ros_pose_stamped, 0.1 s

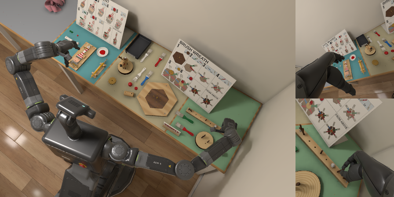R 444 -715 63, 0 0 -100, 100 4 0, 0, tips 15 38 124, 16 55 125, 6 44 71, -9 40 62, -21 39 57. L 417 200 371, 0 0 -100, -100 0 0, 96, tips 15 12 123, 21 -106 124, 4 -106 125, -13 -107 122, -28 -104 102. Base. Camera -53 -425 1419, 35 14 -93, 37 -93 0
right_pose: {position: {x: 0.4438, y: -0.7145, z: 0.0629}, orientation: {x: 0.694, y: 0.720, z: 0.000, w: 0.002}}
right_gripper: {position: 0.0000}
right_thumb: {thumb_x: 0.0152, thumb_y: 0.0378, thumb_z: 0.1243}
right_index: {index_x: 0.0164, index_y: 0.0551, index_z: 0.1251}
right_middle: {middle_x: 0.0064, middle_y: 0.0438, middle_z: 0.0706}
right_ring: {ring_x: -0.0095, ring_y: 0.0402, ring_z: 0.0625}
right_little: {little_x: -0.0212, little_y: 0.0390, little_z: 0.0566}
left_pose: {position: {x: 0.4173, y: 0.1997, z: 0.3715}, orientation: {x: -0.707, y: 0.707, z: 0.000, w: 0.001}}
left_gripper: {position: 0.0960}
left_thumb: {thumb_x: 0.0150, thumb_y: 0.0120, thumb_z: 0.1231}
left_index: {index_x: 0.0211, index_y: -0.1057, index_z: 0.1242}
left_middle: {middle_x: 0.0040, middle_y: -0.1062, middle_z: 0.1253}
left_ring: {ring_x: -0.0126, ring_y: -0.1069, ring_z: 0.1215}
left_little: {little_x: -0.0282, little_y: -0.1044, little_z: 0.1022}
base: {forward: 0.0000, left: 0.0000, turn_left: 0.000}

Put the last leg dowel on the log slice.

right_pose: {position: {x: 0.4440, y: -0.7142, z: 0.0629}, orientation: {x: 0.694, y: 0.720, z: 0.000, w: 0.003}}
right_thumb: {thumb_x: 0.0156, thumb_y: 0.0414, thumb_z: 0.1229}
right_index: {index_x: 0.0171, index_y: 0.0510, index_z: 0.1235}
right_middle: {middle_x: 0.0064, middle_y: 0.0439, middle_z: 0.0670}
right_ring: {ring_x: -0.0105, ring_y: 0.0412, ring_z: 0.0600}
right_little: {little_x: -0.0212, little_y: 0.0402, little_z: 0.0543}
left_pose: {position: {x: 0.4173, y: 0.1998, z: 0.3715}, orientation: {x: -0.707, y: 0.707, z: 0.000, w: 0.001}}
